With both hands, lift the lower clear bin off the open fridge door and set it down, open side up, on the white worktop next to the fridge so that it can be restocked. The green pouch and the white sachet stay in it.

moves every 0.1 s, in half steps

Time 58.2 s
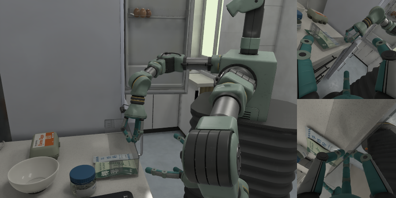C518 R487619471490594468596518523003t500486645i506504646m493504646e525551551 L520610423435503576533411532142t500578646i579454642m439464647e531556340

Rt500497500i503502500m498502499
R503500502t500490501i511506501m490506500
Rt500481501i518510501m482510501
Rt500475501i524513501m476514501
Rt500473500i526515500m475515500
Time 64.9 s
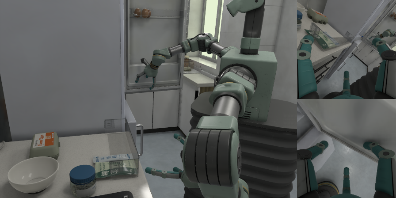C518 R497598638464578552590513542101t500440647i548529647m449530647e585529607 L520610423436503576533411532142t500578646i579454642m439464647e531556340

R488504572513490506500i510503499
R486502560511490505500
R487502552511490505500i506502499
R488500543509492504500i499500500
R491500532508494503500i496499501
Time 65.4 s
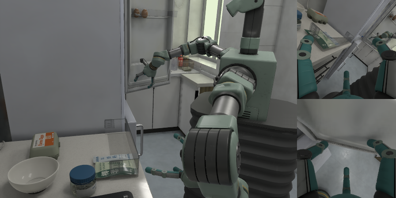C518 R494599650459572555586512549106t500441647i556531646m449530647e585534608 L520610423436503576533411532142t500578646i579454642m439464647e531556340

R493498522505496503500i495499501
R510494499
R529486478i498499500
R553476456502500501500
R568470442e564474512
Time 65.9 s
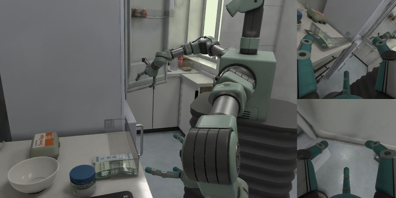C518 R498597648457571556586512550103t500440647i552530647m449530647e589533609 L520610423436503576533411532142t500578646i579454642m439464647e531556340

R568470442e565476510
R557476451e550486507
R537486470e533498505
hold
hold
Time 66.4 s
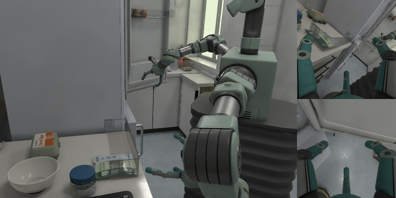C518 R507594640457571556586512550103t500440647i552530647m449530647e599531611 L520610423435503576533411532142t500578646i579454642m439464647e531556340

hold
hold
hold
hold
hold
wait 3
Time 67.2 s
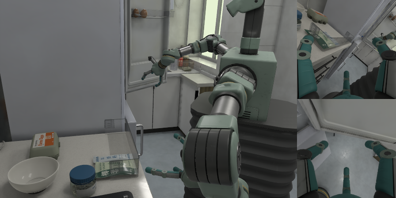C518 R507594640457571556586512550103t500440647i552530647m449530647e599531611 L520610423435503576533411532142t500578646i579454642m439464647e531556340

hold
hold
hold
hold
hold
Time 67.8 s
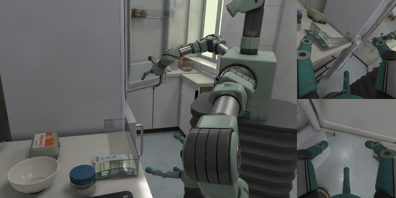C518 R507594640457571556586512550103t500440647i552530647m449530647e599531611 L520610423435503576533411532142t500578646i579454642m439464647e531556340

done
